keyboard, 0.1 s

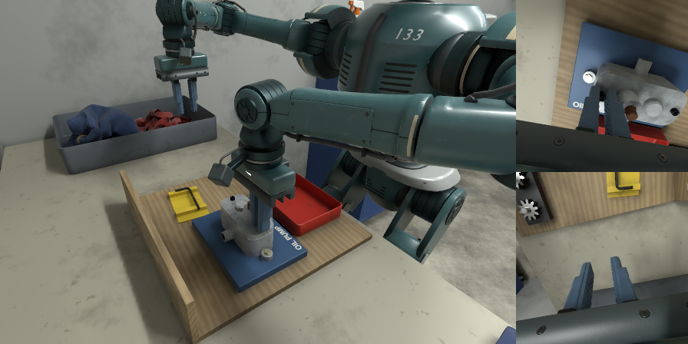R -173 232 699, 0 100 1, -83 1 -55, 24. L 8 334 392, 0 100 -1, -58 1 81, 9. Base. Camera 432, 0 51 86, 100 -1 0

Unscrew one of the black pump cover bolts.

L> z5
